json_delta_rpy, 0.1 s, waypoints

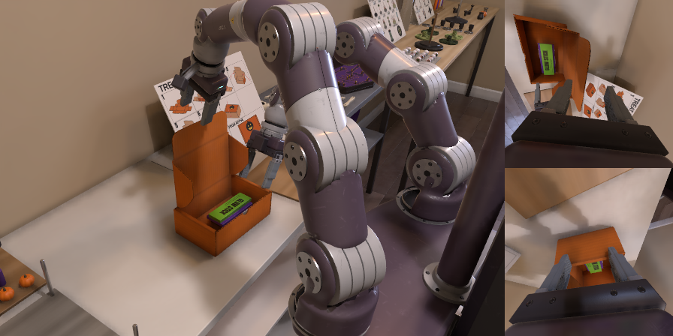R 483 -116 882, -3 48 -88, -100 -2 2, 70. L 547 28 1108, 38 -8 -92, 93 3 38, 60. Base. Camera -140 624 1526, 55 -64 -53, -74 -67 4

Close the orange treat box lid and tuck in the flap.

{"right": {"position": {"x": -1.2, "y": 1.9, "z": -7.9}, "rotation": {"roll": -0.7, "pitch": -0.9, "yaw": -0.8}, "grip": 0.75}, "left": {"position": {"x": 1.5, "y": 0.3, "z": -0.7}, "rotation": {"roll": 0.0, "pitch": 0.1, "yaw": 0.0}}, "base": {"forward": 0.4, "left": -0.6, "turn_left": 0.0}}
